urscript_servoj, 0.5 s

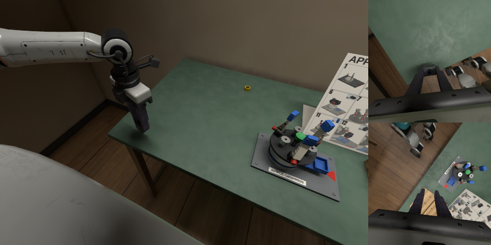R joints 121 63 -92 103 -69 111 -75, 400 -330 307, 0 0 -100, 88 48 0, 32. L joints 101 70 -107 115 -89 83 27, 400 329 93, 0 0 -100, -31 -95 0, 39. Torso joints 395. Base. Camera 140 35 511, 59 29 -76, 44 -90 0
servoj([2.1161, 1.1003, -1.6133, 1.7999, -1.2123, 1.9363, -1.3052]) # right
rq_move(191) # right
servoj([1.7700, 1.2172, -1.8654, 2.0108, -1.5548, 1.4424, 0.4723]) # left
rq_move(177) # left
set_torso([0.395])
set_base([0.000, 0.000, 0.0000])

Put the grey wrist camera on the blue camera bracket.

servoj([2.1133, 1.0988, -1.6150, 1.7945, -1.2149, 1.9348, -1.3101]) # right
servoj([1.7692, 1.2079, -1.8666, 2.0047, -1.5549, 1.4468, 0.4747]) # left
rq_move(196) # left
set_base([0.006, 0.000, -0.0251])
